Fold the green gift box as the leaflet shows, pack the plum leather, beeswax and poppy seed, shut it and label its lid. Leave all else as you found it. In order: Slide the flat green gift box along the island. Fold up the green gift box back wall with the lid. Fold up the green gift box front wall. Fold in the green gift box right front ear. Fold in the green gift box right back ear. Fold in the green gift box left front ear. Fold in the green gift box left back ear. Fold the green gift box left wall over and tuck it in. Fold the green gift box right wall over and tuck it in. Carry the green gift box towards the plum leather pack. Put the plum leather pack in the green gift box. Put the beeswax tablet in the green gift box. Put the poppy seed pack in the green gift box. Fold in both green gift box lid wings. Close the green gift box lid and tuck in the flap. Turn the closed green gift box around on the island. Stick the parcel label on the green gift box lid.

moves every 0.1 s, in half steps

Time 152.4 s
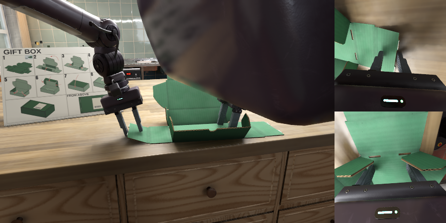C518 R547567410480598498510500401079e624467388 L476565402527596503404527490034e425471339

L510486501502500488500
L511482499502500486500
L517482501502500486500
L523484501500500487500
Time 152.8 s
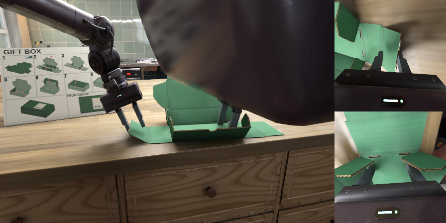C518 R547567410480598498510500401079e624467388 L479562402536593504407536490034e423471337

L524486502501500490500
L521488503501500493500
L513494503
hold
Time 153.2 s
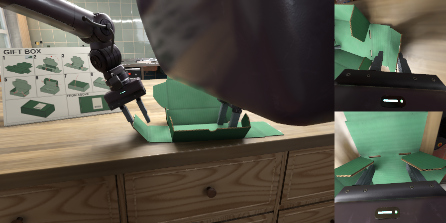C518 R547567410480598498510500401079e624467389 L482559403540591505409541490034e422472337

hold
L500500500500500500466
hold
hold
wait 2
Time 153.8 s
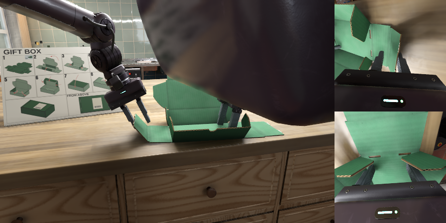C518 R547567410480598498510500401079e624467388 L482559403540591505409540490024e422472337

hold
hold
hold
hold
hold
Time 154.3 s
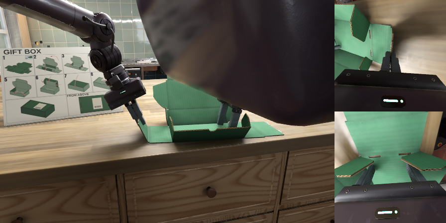C518 R547567410480598498510500401079e624467389 L482559403540591505409541490002e422471336

L506490500498500509500
L510478501499500517500
L517468501498500524500
L524462502497500529500
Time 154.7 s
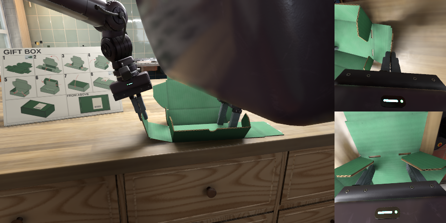C518 R547567410480598498510500401079e624467388 L485554403526597503404526490002e426468341

L531460503497500531500
L537462503495498530500e571454553
L544466504495500530500e582442552
L549470505495500530500e597438549
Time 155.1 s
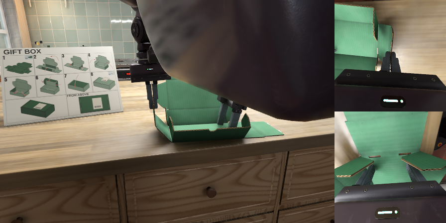C518 R547567410480598498510500401079e623466389 L493545404502600501401502489002e440457351

L544480504496500526500e594450538
L534488503497500519516e579464525
L517494501499500510500e545480512
Le517492504
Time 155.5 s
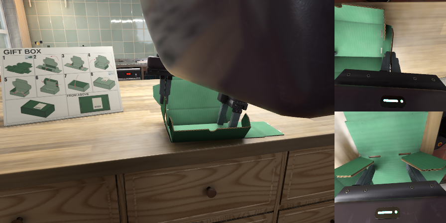C518 R547567410479598498510500401079e623466389 L499543405489599499401489489002e457448357

L498500499
hold
L500500500
L497500500
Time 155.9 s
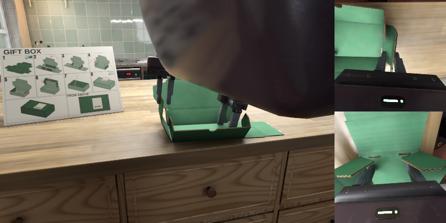C518 R547567410480598498510500401079e623466389 L499543404489599499401489489018e457448357

L482494503507500498500
R500522494500500500510 L461488503513500498500
R500508494 L437490506520500496500
R500486494500500500522 L423494510522502495500
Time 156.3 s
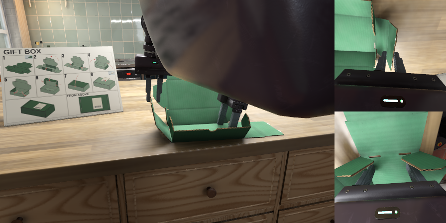C518 R547567410480598498510500401080e623466389 L489541406492599510401493488018e447446353

R501448496502500501500 L416496512525502495500
R504414501 L419500515525502495507e428498449
R512414502 L429518518525500495500
R521434503 L442534524525500495500
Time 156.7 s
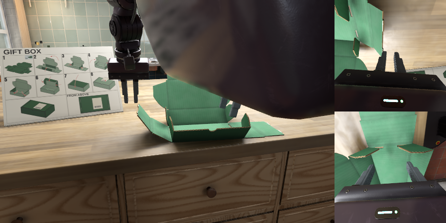C518 R549551411479598499510501401080e628461385 L472544411495596529401499488018e430447342

R539466507e524484481 L466550518515502497500
R550492506e531492476 L489554507508500499500
R539510504 L500536500503500500500
R516518500
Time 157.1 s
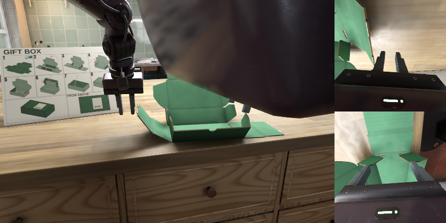C518 R557550413479598498510500401101e634460381 L469553413496594534401500489025e427453340

R501518496501500498500 L500500497
R497514495501500498489
R497518495
R500520494500500500469 L503500500500500500511
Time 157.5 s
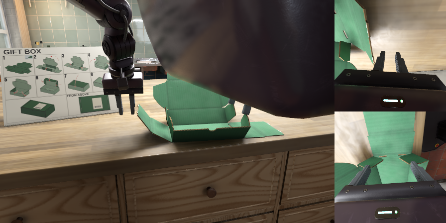C518 R557550413479598499510501401100e634460381 L469553412496594534401500489025e427453340

R498522493 L517500501
R497522492501500498460 L534500503500500500525
R494522492501500498465 L539492504
R492520494500500500460 L534484503500500500529
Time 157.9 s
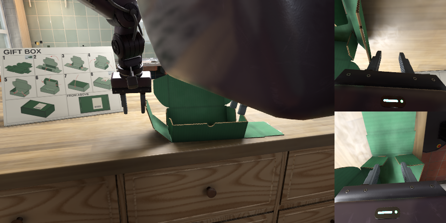C518 R556553412479598501510503401046e634461381 L476552413496594534401500489050e430453343

R491520492500500500500 L530482502
R488520492502500501476 L524486500
R488520492 L511492499
R489518491498500499500
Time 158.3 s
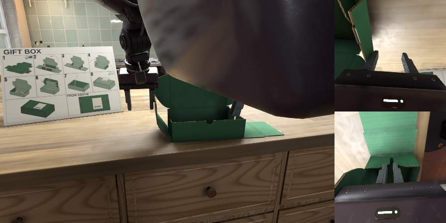C518 R554555412478598502510504401013e633462382 L480549414496594534401500489058e432452345

R489524491494500498500 L500498497
R492528491491500498500
R498526493
R502526491
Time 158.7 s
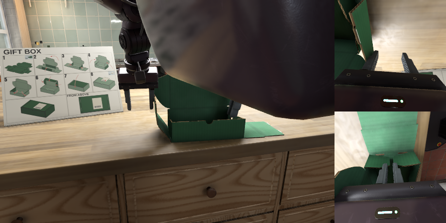C518 R552556411478598500510502401012e631462384 L480549413496594534401500489058e432452345

hold
hold
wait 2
L502498501
hold
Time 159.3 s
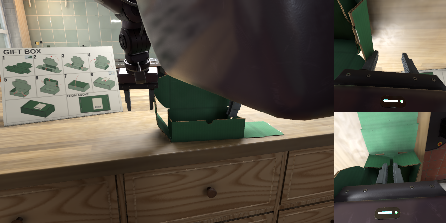C518 R552556411478598500510502401013e631463384 L480549413496594534401500489058e433452345

hold
hold
L517488504500500500509e515492510
L535478509500500500514e527486518
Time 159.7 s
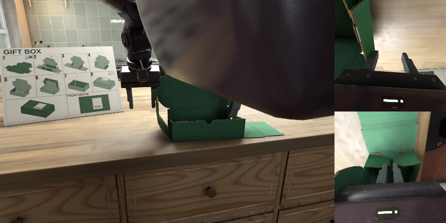C518 R552556411478598500510502401013e631462384 L483547414497594534401500489058e434452346

L550476509e536488523
L560482507501500498500e536496523
L563492506505500485500e511510509
L560504507511500472500e478528492
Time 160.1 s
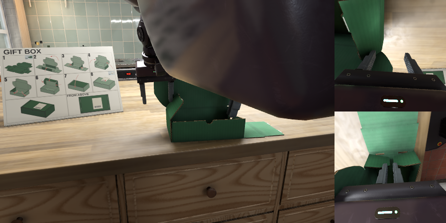C518 R552556411478597500510502401013e631463384 L495545416503593537401508489071e439451350

L544514504514500465500e460536479
R505524491495500496505 L531520500516498463500
R504522493 L526526501517498465500
R501518493495500496507 L526526501516498469490
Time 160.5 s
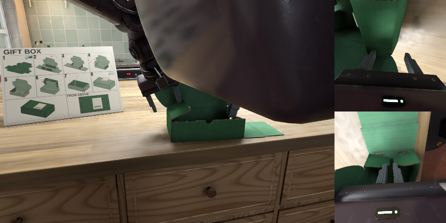C518 R551556411478598499510502401016e631463384 L502549417526584548407534490071e429460344

R502514491 L524526500514496478500
R508512494497500497504 L521524500512496486480
R510510495 L518520500510496501500
R510510495 L513518498511496515475
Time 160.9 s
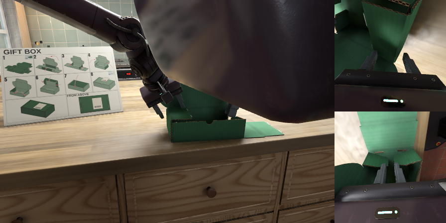C518 R551555411478598499511501401019e630463384 L505553417530578555410542490064e427467341

R510510495 L507520498510496525500e531496532
L500522497512494529490e539502531
L498522499514494533500e535522530
R504512495 L498526496513496537492e539540528
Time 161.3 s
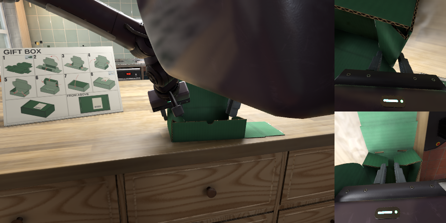C518 R551555411479598499510501401020e630462384 L506558417508575565403520489034e434469347

L495526496514498539500e541546522
L497524497511498536500e540546521
L497516497507498522500
L496506499503500508491
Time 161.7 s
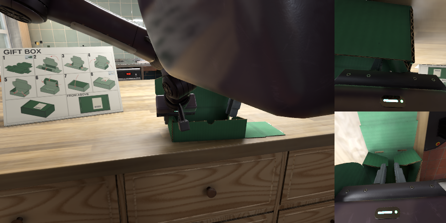C518 R551555411478598498510501401020e630462384 L506562416493571570401501489032e441477351

L490502499
L488500498500500500490
L484498497500500500490
L486496498502500501490
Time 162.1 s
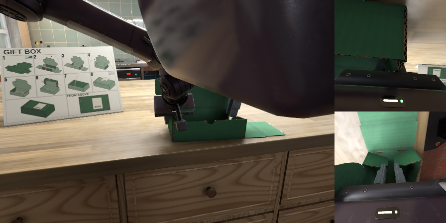C518 R551555411478598498511501401020e630462384 L504562416494571570400501490017e440476351

L484494500500498503490
L487494500500498503492
L487496500502498501493
L489498501502498501494
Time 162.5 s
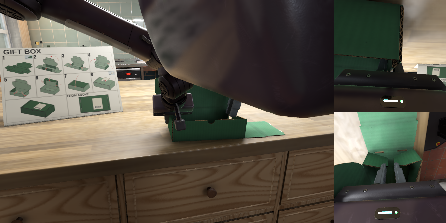C518 R551555411478598498511501401020e630462384 L503561416493571570401500490011e439476350

L490498499502498501494
L492496501500498500495
hold
hold
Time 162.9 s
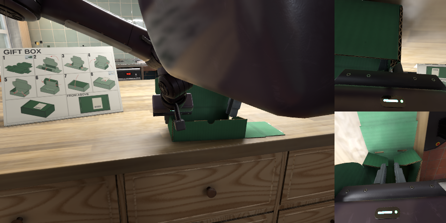C518 R551555411478598498511501401020e630462384 L503561416493571570401500490009e439476350

hold
L493496502502500501500
hold
hold
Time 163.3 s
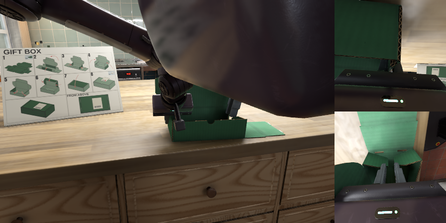C518 R551555411478598498511501401020e630462384 L503561416493571570401500490009e439476350

hold
hold
hold
hold
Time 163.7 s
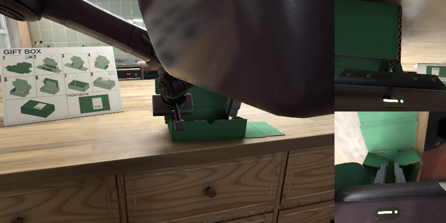C518 R551555411478598498511501401020e630462384 L503561416492571570401499490009e439476350

hold
R507516495500502497497 L496502502
R512520495 L500506503
R512524495 L502510501
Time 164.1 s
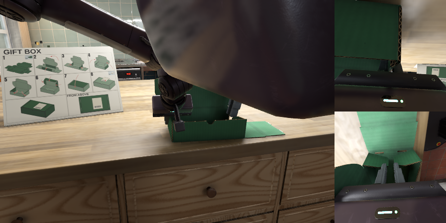C518 R552556411478598499510502400016e631462384 L503562416493571570401500490008e440476350

R510528495 L502514501
R507528495 L502520501500500500500
R507530495 L502526501
L502530501
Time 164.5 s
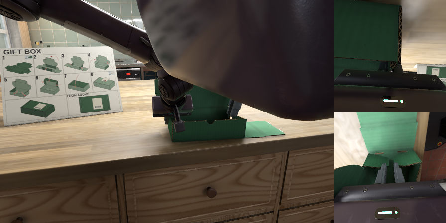C518 R552556411478598500510502400017e631463384 L503562416493570571401500490009e440477350

R507530495497500497497 L502536501
L502538501497500500508e512504508
L502540501
L502542501
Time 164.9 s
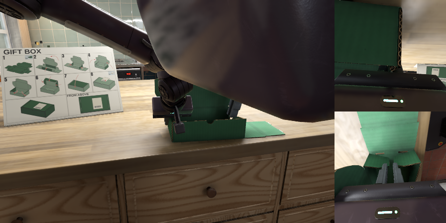C518 R552556411478597501509503400013e631463384 L503562416493570571401500490009e440476351

R506526492
R506526492493500496500 L502540501
hold
hold
hold
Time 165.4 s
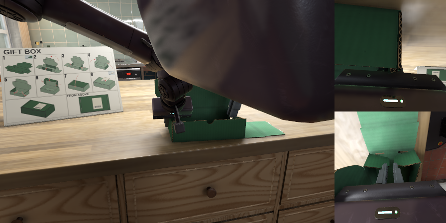C518 R552556411478597501509503400013e631463384 L503564416493572569401500490009e440477351

hold
L502532504507500501505
L502534504
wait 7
R506520492500500497507 L500524503506500502506
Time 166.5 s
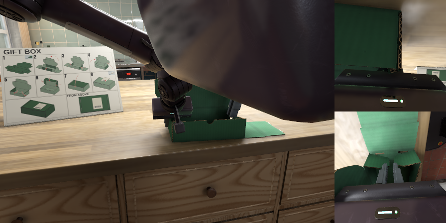C518 R552556411478597501509503400013e631463384 L503564416493572569401501490009e440477351

R505516494503500497500 L499514502
R505512494503500497500 L499506502
R505510494 L499502502
R510508495 L499500502
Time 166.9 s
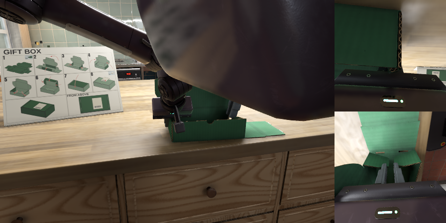C518 R551556411477597504509506401016e632463383 L503564416493573568401500490009e440478350

hold
hold
hold
L499506502
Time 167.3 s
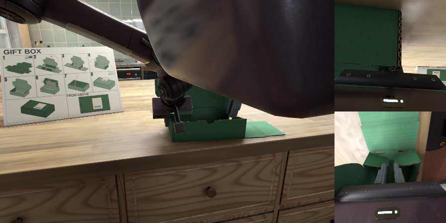C518 R552556411477597503509506401017e632463383 L503564416493573568400500490009e440477350

L497510500507500501500
L497514500
L497518500
L497522500
